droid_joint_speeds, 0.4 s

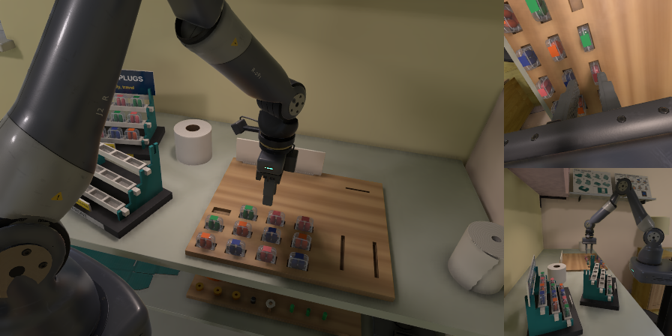R joints 17 41 91 1 49 -124, 487 -128 846, -1 1 -100, 96 28 0, 28. Torso joints 463. Base. Camera -40 -365 1320, 72 39 -58, 50 -86 5

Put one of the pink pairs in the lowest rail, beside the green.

[0.04, 0.18, -0.12, 0.00, -0.07, -0.07, 0.74, 0.000, 0.000, 0.000, 0.000]
